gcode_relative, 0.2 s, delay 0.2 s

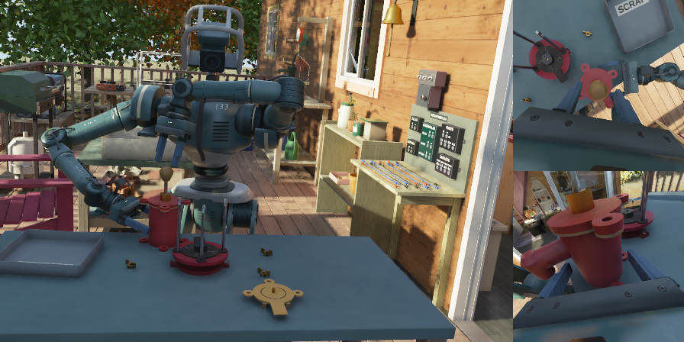R 371 -68 54, 12 95 -28, 99 -12 0, 102. L 376 -35 250, 28 -14 -95, -47 -88 -1, 57. Base. Camera 1737 419 587, -96 -14 -24, -16 98 7

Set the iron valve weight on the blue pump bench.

T1 G91 G1 X-3.1 Y-27.7 Z6.1
T2 G91 G1 X30.2 Y34.4 Z-6.0 A1.9 B3.7 C0.0 S51.3
